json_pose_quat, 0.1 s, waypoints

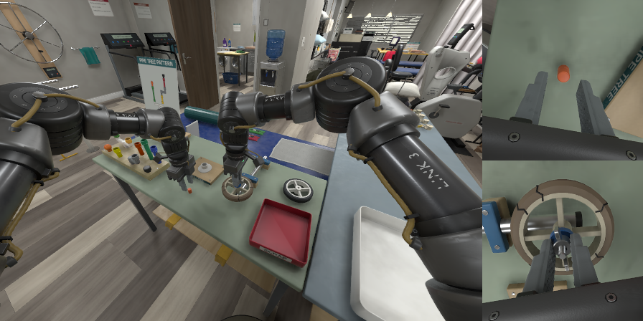R 557 -12 111, 0 0 -100, -91 42 0, 18. L 603 195 53, 0 -1 -100, 92 -38 0, 34. Base. Head -3 39. Camera 136 -5 551, 78 -4 -63, -5 -100 0
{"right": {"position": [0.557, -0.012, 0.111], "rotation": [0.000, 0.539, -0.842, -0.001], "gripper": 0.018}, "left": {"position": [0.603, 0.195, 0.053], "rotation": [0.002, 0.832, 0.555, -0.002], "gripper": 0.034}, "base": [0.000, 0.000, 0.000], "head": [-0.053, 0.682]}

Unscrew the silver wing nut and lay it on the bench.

{"right": {"position": [0.558, -0.012, 0.110], "rotation": [0.001, 0.873, -0.487, -0.001], "gripper": 0.000}, "left": {"position": [0.562, 0.216, 0.148], "rotation": [0.001, 0.832, 0.555, -0.003]}, "base": [0.000, 0.000, -0.001], "head": [-0.046, 0.682]}
